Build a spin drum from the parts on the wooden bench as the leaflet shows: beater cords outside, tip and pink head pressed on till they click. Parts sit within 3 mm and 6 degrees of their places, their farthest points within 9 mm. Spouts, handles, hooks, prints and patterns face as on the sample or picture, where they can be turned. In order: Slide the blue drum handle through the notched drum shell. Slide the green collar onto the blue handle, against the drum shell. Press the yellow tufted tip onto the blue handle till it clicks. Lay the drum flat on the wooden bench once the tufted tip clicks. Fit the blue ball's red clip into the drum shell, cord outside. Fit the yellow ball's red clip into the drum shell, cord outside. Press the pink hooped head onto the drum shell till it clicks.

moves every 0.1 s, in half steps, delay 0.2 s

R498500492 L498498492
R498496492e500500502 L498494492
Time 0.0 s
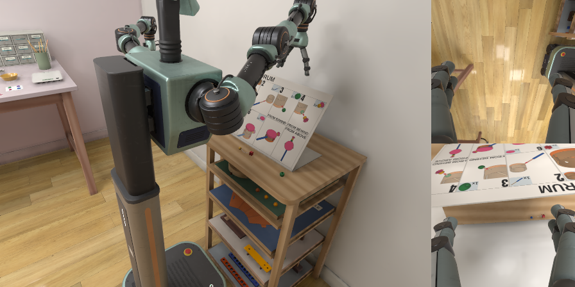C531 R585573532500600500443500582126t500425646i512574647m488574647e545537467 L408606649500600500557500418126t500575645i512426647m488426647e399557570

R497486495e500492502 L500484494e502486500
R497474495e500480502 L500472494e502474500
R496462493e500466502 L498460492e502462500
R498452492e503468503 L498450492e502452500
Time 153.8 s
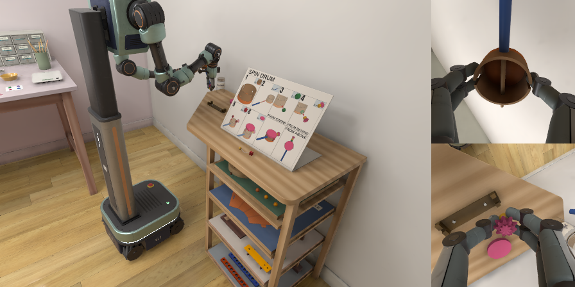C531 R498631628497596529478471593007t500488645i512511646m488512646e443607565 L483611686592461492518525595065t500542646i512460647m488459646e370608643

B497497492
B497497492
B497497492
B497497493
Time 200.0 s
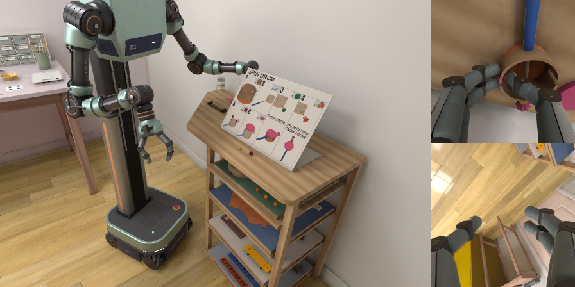C531 R452638451525592471596473494060t500461645i512538647m488537646e367607497 L558651609514598514421503561006t500511645i512488645m488487646e478597632

R485530487501476512500i500488499m500488500 Lt500501500i500499500m500499500
R476550477503460520500t500512500i500487500m500487500 Lt500502500i500498500m500498500
R465570467507446527500t500504499i500496499m500496499 L498500500t500503500i500497500m500496500
R447578451510438531500t500515495i500489497m500489497 Lt500504500i500496500m500495500
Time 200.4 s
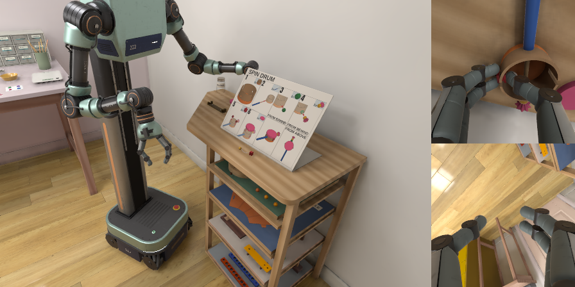C531 R450643449522594475597479507039t500471646i512528647m488527647e364606490 L558651609514598513421503561008t500512646i512486646m488486646e478597632

R431580439512432532500t500503500i500499500m500499500 L498496500t500507500i500494500
R420566427514436530500t500511497i500491498m500491498 L498484500t500505500i500497500m500498500
R412550419515442525500t500497502i500500501m500501501 L498472500i500499501
R408532412515450521500t500506499i500495499m500494499 L498456500
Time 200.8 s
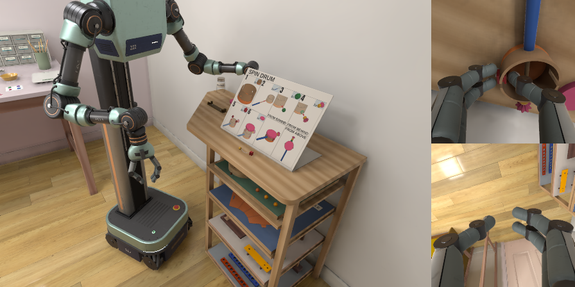C531 R437660438508599490586499551022t500481644i512520646m488520646e358598472 L558651609513598513421502561019t500518646i512482646m488482646e478597633

R411516409514456515500t500495502i500502501m500503501 L494446501
R412500404513462511500i500502501 L473442500
R411486400512466507500 L448446498
R417472399509470504500 L419464497
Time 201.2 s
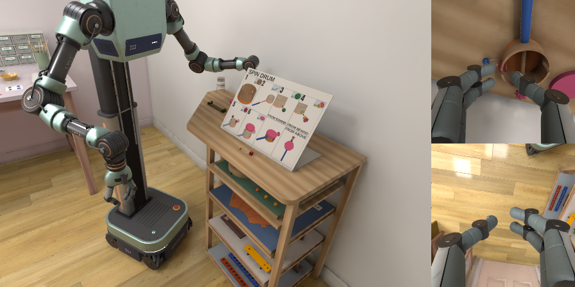C531 R418667419495600501562502578018t500482644i512518645m488518646e354586455 L558641608514598513421503561021t500519646i512481647m488481646e478595637

R424462401506474500500 L400484496
R425450399503476497500 L390492496
R433442405501480496500 L396492495
R439432404497482495500 L402494495
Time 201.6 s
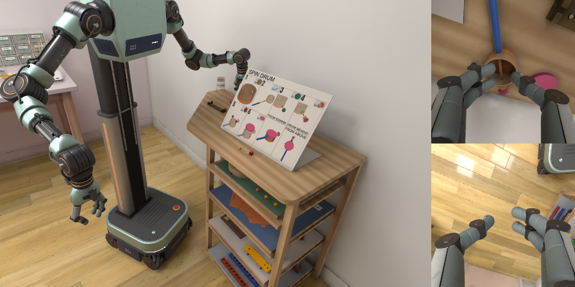C531 R400661396492599507544497590024t500479645i512519646m488520646e352572444 L539635607514598514421503561020t500519646i512481647m488481646e468593648

R446430408494484493500 L415496496
R454432421492486492500 L432496498
R461440435492488494500 L451496500
R472454453495490495500 L473498500
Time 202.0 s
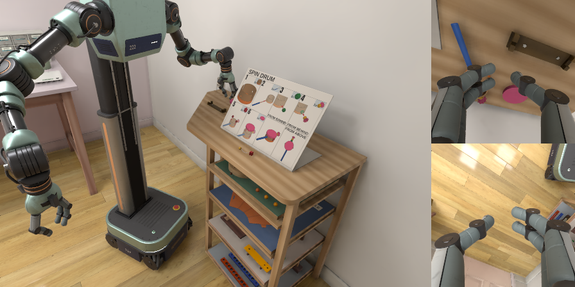C531 R388646375496600504532497595024t500479645i512519646m488520646e351558436 L519634606514598514421503561020t500519646i512481647m488481646e457592656

R482468469497494497500
R490482486498498499500
hold
hold
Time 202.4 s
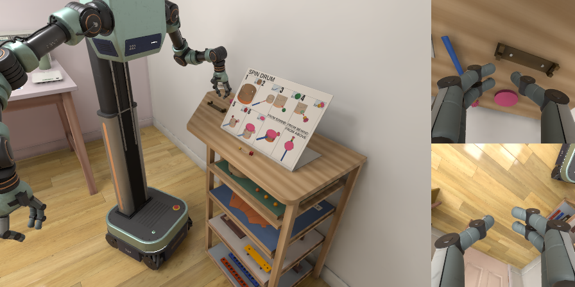C531 R382638365500600501526499597024t500479645i512519646m488520646e352554434 L514633605514598514421503561020t500519646i512481647m488481646e456592656

R499496502
hold
hold
R501498504 L501500504
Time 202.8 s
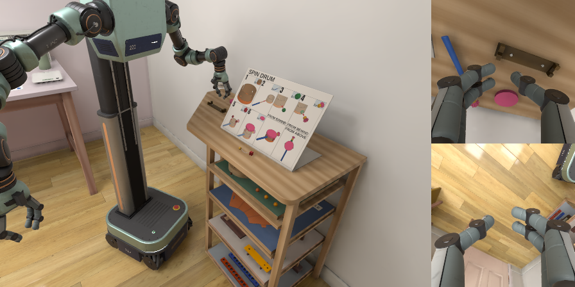C531 R382638365500600500526500597024t500479645i512519646m488520646e352554434 L514633605513598513421502561020t500519646i512481647m488481646e456592656

L501500506
R501496504
hold
hold
hold
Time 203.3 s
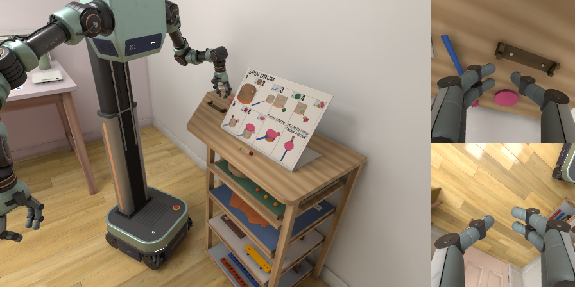C531 R383638365500600500526500597024t500479645i512519646m488520646e352554434 L515633606513598514421502561020t500519646i512481647m488481646e456591657

B500500502
B499502508
B497505517
B496507527
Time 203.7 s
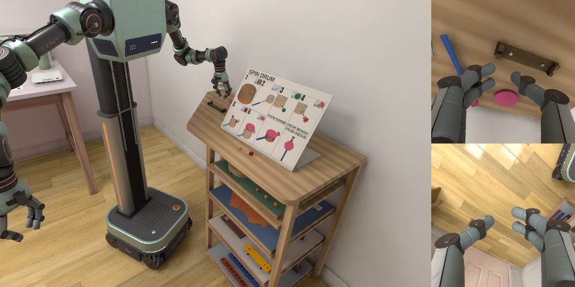C531 R384638365500600500525500597024t500479645i512519646m488520646e353554434 L514633607513598514420502560020t500519646i512481647m488481646e455591658

B495509535
B494512544
B493514551
B492515558
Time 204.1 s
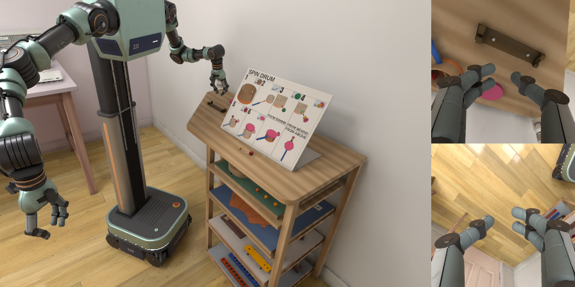C531 R405638370500600500515500599024t500479645i512519646m488520646e367553435 L509633623512598515414502552020t500519646i512481647m488481646e445591668

B490517564
B489518570
B489519574
B488520576
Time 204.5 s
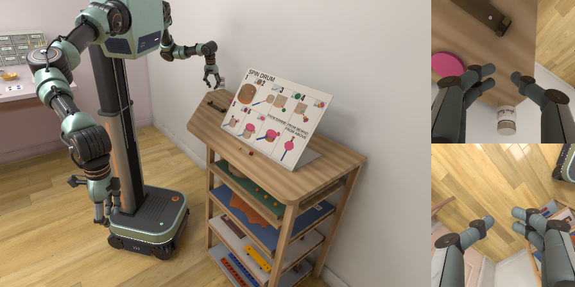C531 R442638383500600500496500600024t500479645i512519646m488520646e392554440 L495633652509598517406502534020t500519646i512481647m488481646e423591684

B488520578
B487521582
B488521582
B488520579
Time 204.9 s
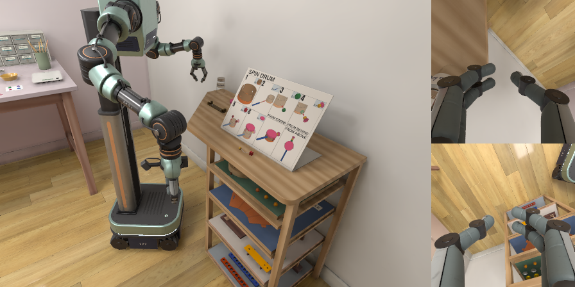C531 R483638409500600500472500596024t500479645i512519646m488520646e421554452 L470633683504598519401502511020t500519646i512481647m488481646e393591697

B488519577
B489519575
B490519572
B490517566
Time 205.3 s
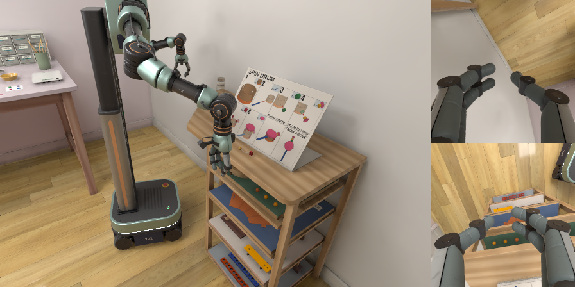C531 R516637444500600500450500587024t500479645i512519646m488520646e446554471 L439633707500598519401502487020t500519646i512481647m488481646e361591702

B491516561
B492514553
B493512546
B494510538
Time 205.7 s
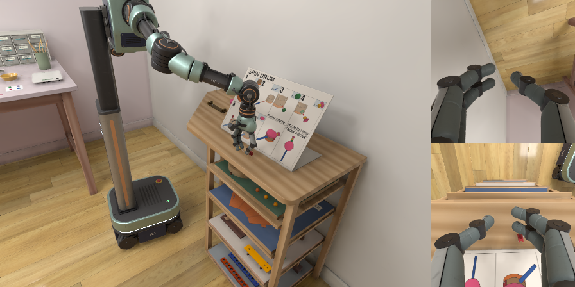C531 R536637476500600500435500576024t500479645i512519646m488520646e462554489 L411634721497598519405503469020t500519646i512481647m488481646e336591701

B496507529
B498505520
B499503511
hold
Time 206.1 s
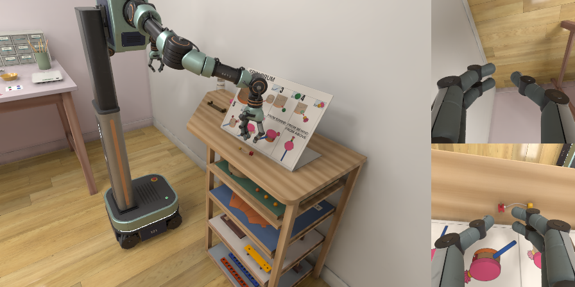C531 R543637493500600500428500569024t500479645i512519646m488520646e468554499 L396633725495598518408503460020t500519646i512481647m488481646e323591698

hold
hold
hold
hold
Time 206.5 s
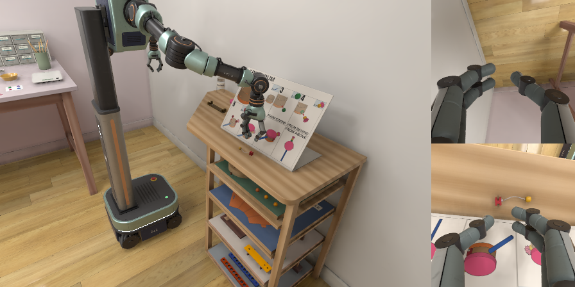C531 R544638494500600500428500569024t500479645i512519646m488520646e469554500 L396633725495598518409502460020t500519646i512481647m488481646e322591698

hold
R499512496
R500530490
R499544488500502500500
